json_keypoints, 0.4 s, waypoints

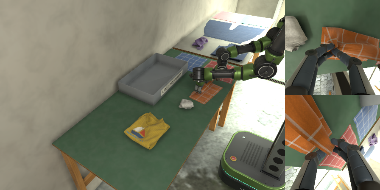R 465 22 78, 42 -41 -81, 67 -46 58, 0, tips 0 -4 146, 12 4 148, -12 4 147. L 484 227 72, 11 -20 -97, -3 -98 20, 0, tips 0 6 145, 12 -4 147, -12 -4 147. Base. Camera 50 1399 1004, 49 -61 -62, -80 -60 -4
{"right": {"points": [414.4, 70.9, 175.5, 458.5, 26.3, 72.7, 471.9, 17.1, 84.3], "thumb": [0.0, -4.1, 146.2], "index": [11.5, 4.4, 147.8], "middle": [-11.5, 3.7, 146.7]}, "left": {"points": [470.1, 251.0, 188.6, 483.5, 217.5, 73.8, 484.1, 237.1, 69.9], "thumb": [0.0, 6.3, 145.4], "index": [11.5, -4.4, 147.4], "middle": [-11.5, -4.3, 147.0]}, "base": [0.0, 0.0, 0.000]}

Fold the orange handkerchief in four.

{"right": {"points": [383.8, 79.4, 152.9, 432.4, 31.6, 53.6, 444.5, 21.8, 66.3], "thumb": [0.0, 11.5, 138.2], "index": [11.5, -9.1, 141.3], "middle": [-11.5, -8.1, 142.0]}, "left": {"points": [446.6, 255.0, 170.7, 461.4, 222.4, 55.8, 462.6, 242.1, 52.1], "thumb": [0.0, -8.0, 138.6], "index": [11.5, 7.8, 141.5], "middle": [-11.5, 6.8, 142.0]}, "base": [0.0, -0.1, 0.000]}
